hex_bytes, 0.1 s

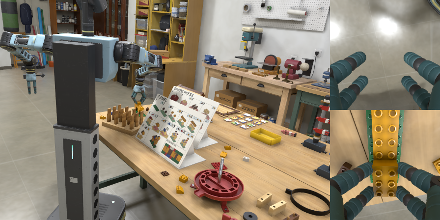R -156 638 1989, -2 100 1, -92 -1 -40, 25, tips 19 -20 130, 19 21 130, -19 20 130, -19 -21 130. L -919 590 1916, 0 100 0, 44 0 -90, 47, tips 19 31 131, 19 -32 131, -19 -32 131, -19 31 131. Base. Camera 1501, 2 33 94, 100 -7 0

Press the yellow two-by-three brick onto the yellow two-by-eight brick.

8058037E3800800800E9B8017BB82580086585280085F84D80079A853800800800800800800944800800800800800800800800800800800800800800800
